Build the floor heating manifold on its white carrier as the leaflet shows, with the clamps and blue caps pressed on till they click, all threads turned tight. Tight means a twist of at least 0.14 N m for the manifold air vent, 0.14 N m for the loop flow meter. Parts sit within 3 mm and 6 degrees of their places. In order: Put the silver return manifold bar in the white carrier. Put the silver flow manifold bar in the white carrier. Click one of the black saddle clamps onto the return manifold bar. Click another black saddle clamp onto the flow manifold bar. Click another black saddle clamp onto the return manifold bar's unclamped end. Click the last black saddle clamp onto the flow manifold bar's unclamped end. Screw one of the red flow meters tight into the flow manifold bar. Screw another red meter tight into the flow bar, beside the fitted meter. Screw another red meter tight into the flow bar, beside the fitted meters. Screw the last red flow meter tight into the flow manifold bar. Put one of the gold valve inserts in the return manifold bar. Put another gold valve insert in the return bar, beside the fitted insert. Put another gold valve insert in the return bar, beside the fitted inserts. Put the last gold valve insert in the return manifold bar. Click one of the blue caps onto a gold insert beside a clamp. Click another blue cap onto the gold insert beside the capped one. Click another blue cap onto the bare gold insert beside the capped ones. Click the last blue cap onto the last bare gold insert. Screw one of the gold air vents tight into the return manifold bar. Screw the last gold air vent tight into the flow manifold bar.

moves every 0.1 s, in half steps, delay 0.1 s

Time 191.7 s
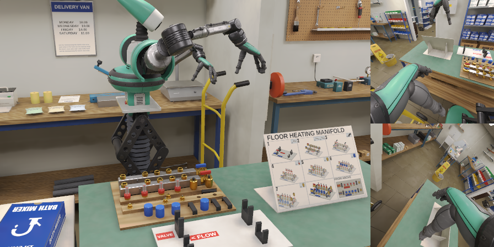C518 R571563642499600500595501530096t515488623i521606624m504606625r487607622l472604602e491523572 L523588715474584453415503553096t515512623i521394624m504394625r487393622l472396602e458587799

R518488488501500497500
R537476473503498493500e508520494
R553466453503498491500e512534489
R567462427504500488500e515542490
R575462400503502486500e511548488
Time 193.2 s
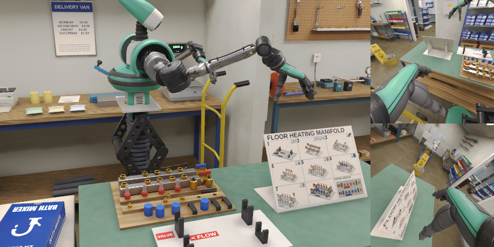C518 R589576540510599505599490507096t515488623i521606624m504606625r487607622l472604602e488558564 L523588715474584453415503553096t515512623i521394624m504394625r487393622l472396602e457587799

R430574402501512509500e476526497
R448552436499508506500
R472526468498504504500
R491508489
hold
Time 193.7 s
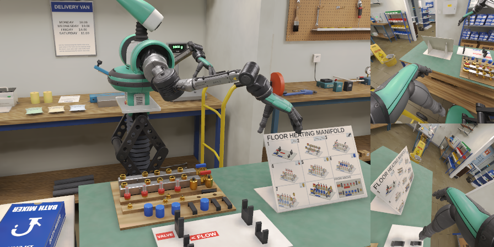C518 R576590520505600505600495500096t515488623i521606624m504606625r487607622l472604602e484563563 L523588715474584453415503553096t515512623i521394624m504394625r487393622l472396602e458587799

hold
hold
hold
hold
R498504504500498500500
R491518508498492504500
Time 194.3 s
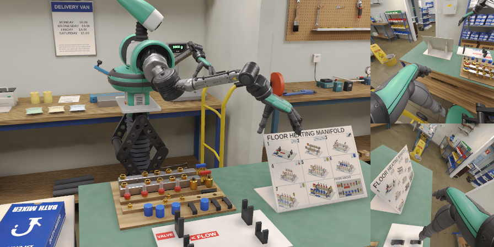C518 R576591520504600505600496500096t515488623i521606624m504606625r487607622l472604602e484563563 L523588715474584453415503553096t515512623i521394624m504394625r487393622l472396602e458587799

R479540519497484509500
R464564529496474512500
R447586540496464515500
R431600551494454516500e449552503
R411610561493444519500e435556507
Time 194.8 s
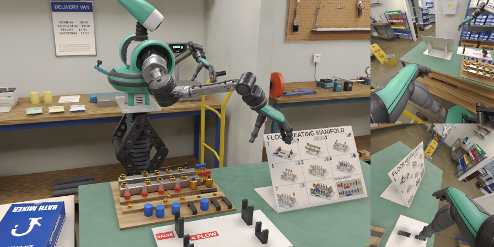C518 R566606527494600501597506522096t515488623i521606624m504606625r487607622l472604602e476573564 L523588715474584453415503553096t515512623i521394624m504394625r487393622l472396602e458587799

R392612572495436518500e424558512
R376610580498432516500
R362600589502428513500
R353588593505424511500
R348570596507424507500e395542544
